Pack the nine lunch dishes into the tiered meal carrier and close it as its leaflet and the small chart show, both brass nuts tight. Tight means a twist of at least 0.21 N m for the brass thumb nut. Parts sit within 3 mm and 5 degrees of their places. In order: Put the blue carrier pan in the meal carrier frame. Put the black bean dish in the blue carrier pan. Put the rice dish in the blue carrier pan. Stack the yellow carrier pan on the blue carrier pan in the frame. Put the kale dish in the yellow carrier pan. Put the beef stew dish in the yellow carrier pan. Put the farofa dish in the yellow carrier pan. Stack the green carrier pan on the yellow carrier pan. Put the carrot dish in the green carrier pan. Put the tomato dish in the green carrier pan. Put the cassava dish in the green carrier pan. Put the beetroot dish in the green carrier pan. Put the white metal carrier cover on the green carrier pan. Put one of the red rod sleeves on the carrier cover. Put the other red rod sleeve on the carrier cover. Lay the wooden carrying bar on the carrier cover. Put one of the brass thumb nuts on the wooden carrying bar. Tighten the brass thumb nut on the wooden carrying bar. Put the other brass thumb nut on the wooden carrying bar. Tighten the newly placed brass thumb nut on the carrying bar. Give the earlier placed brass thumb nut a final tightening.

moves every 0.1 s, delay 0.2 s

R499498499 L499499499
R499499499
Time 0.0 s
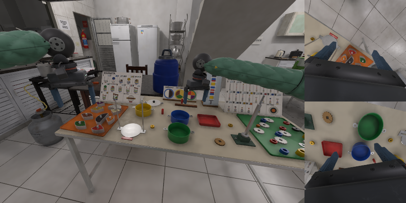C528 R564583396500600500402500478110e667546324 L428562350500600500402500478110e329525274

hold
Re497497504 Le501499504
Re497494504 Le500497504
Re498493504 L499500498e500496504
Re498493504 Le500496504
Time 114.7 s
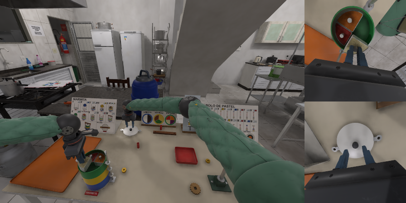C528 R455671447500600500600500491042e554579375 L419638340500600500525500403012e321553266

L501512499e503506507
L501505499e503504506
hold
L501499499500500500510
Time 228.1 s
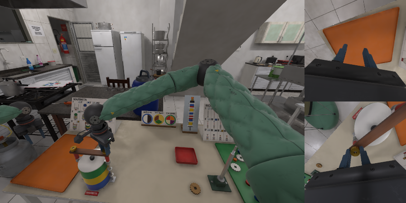C528 R447626345500600500428500569027e565534372 L327641379500600500558500581048e316562254

R500499499500554500500
R500499499500555500500e492493498
R500499499500554500500
R501499499500555500500
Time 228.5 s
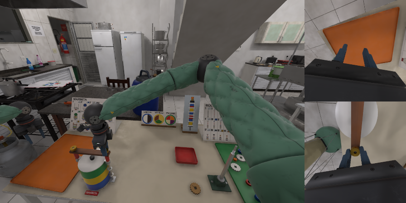C528 R447625345500600500491500600027e564530371 L327641379500600500558500581048e316562254

R501499499500554500500e492492498
R501499499500554500500
R501499499500555500500
R501498499500555500500e490490496
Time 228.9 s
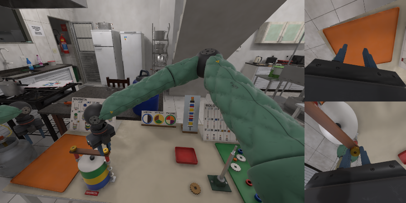C528 R447626345500600500567500574027e563524369 L327641379500600500558500581048e316563254

R501498499500555500500
R501499499500555500500e489488495
R501499499500555500500
R501499499500554500500
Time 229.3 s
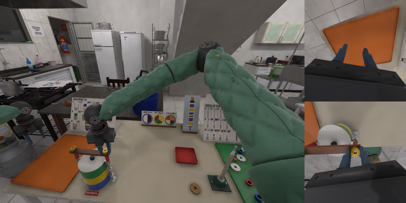C528 R447626345500600500599500489027e560516366 L327641379500600499558500581048e316562254

R501498499500554499500e487487494
R501498499500547499500
R501498499500538500500
R501498499500523500500
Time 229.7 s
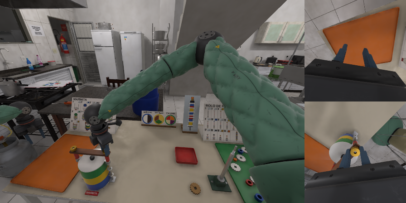C528 R447626345500600500562500422027e556508363 L327641379500600500558500581048e316562254

R501498499500508500500
hold
hold
hold
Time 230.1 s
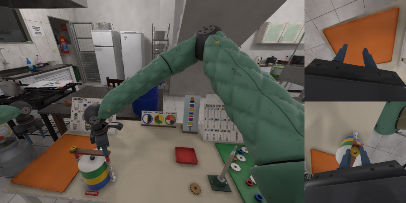C528 R447626345500600500545500411027e555506362 L327641379500600500558500581048e316562254

hold
R500498499
hold
hold
R500498499500500500510
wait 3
R502498499500493500500
R502498499500478500500
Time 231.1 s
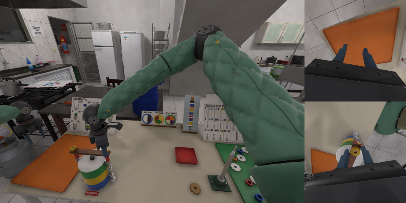C528 R447626345500600500545500411037e555506362 L327641379500600500558500581048e316562254

R502499499500463501500
R502499500500453501500e503523510
R501499499500448500500
R501499499500447500500
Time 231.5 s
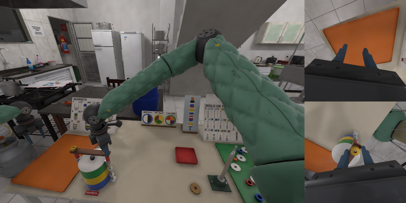C528 R447625345500600500577500436037e558511365 L328641379500600500558500581048e317562254

R501499499500446500500
R501499499500446500500e501520508
R501499499500446501500
R501498499500446501500
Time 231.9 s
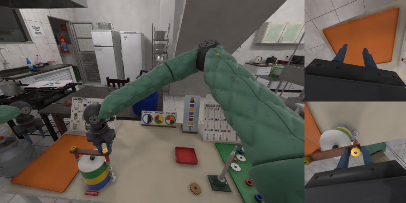C528 R447625345500600500600500502037e560518367 L327641379500600500558500581048e316562254

R502499499500447500500e500519506
R502499499501446500500
R501499499500446501500
R501498499500445500500e499517505
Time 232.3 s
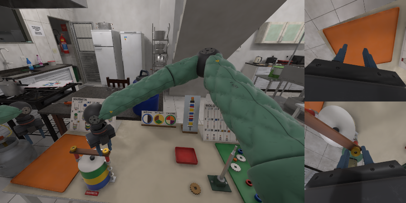C528 R447625345500600499566500576037e562524369 L327641379500600500558500581048e316562254

R501499499500447500500
R501499498500447500500e500516505
R501499499500445501500
R501498499500446500500e499515504
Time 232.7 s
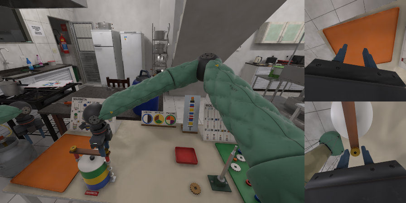C528 R447625345500600500479500598037e564531371 L327641379500600500558500581048e316562254

R502499499500446500500
R501499499500446500500e498513503
R501499499500447500500
R501498499500446500500e498513503
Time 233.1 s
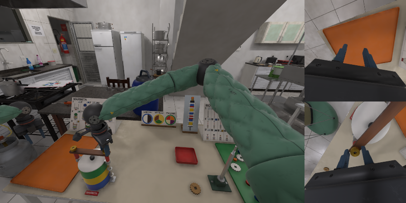C528 R447625345500600500419500558037e565535372 L327641379500600500558500581048e316562254

R501498500500445500500
R502499500500446500500e499513503
R502499499500446500500
R501498499500446501500e497511502
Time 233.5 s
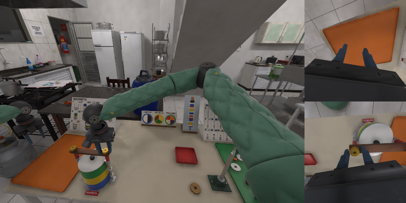C528 R447625345500600500405500469037e566539373 L327641379500600500558500581048e316562254

R501499499500445500500
R501499499500449500500
R501499498500454500500e498511502
R501499499500464500463
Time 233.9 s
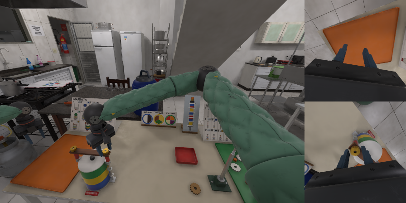C528 R447626345500600500449500414037e567542374 L327642379500600500558500581048e316562254

R501498499500482500500
hold
hold
hold
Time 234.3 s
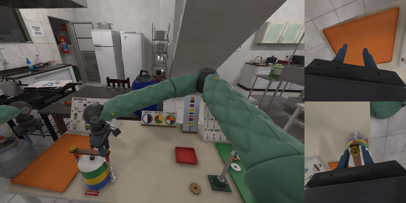C528 R447625345500600500498500400029e567544374 L327641379500600500558500581048e316562254

hold
R501499499500504500500
R501499499500518500500
R501499499500534500500e495498500
R501499499500545500500
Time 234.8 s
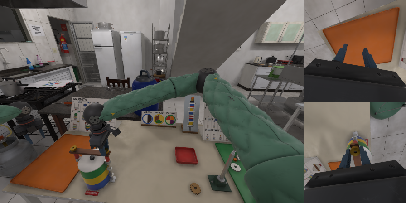C528 R447625345500600500496500400027e567544374 L327641379500600500558500581048e316562254

R501499499500551500500
R501499498500555500500e494496499
R501499498500555500500
R501499498500555500500
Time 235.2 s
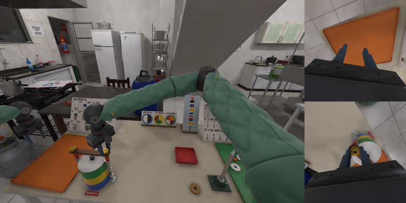C528 R447626345500600500437500422027e567542374 L327642379500600500558500581048e316562254

R501499498500553500500e495498500
R500499498500554500500
R500499498500553500500e493495499
R500499498500554500500
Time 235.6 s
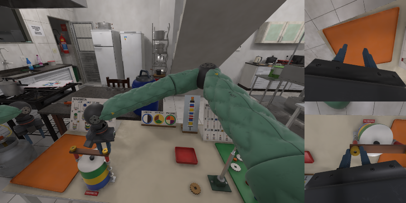C528 R447626345500600500400500495027e566538373 L327641379500600499558500581048e316562253

R500499499500554500500
R500499499500554500500e494495499
R500499499500554500500
R499499500500555500500e492493498
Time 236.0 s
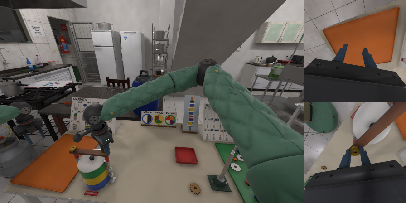C528 R447626345500600500428500570027e565534372 L327641379500600500558500581048e316562254

R499499500500555500500
R499499500500555501500
R500499500501555501500e494492498
R500499500501555500500
